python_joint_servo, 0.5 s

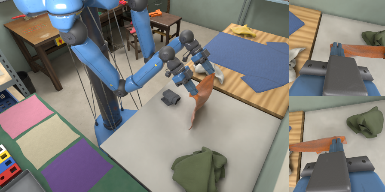R joints -35 21 119 -22 -98 21, 564 23 405, 71 4 -70, 6 -100 0, 4. L joints 2 8 134 4 -91 -3, 563 219 404, 78 -4 -63, -5 -100 0, 3. Torso joints 660. Base. Camera 780 -615 1047, -44 53 -72, 79 61 -3
right.servo_j([-0.613, 0.358, 2.069, -0.386, -1.705, 0.358])
right.gripper.move(0.004)
left.servo_j([0.037, 0.131, 2.342, 0.066, -1.584, -0.059])
left.gripper.move(0.003)
torso.move(0.660)
base.move(0.000, 0.000, 0.000)

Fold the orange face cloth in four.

right.servo_j([-0.568, 0.382, 1.932, -0.350, -1.609, 0.373])
right.gripper.move(0.000)
left.servo_j([0.030, 0.162, 2.199, 0.055, -1.495, -0.054])
left.gripper.move(0.002)
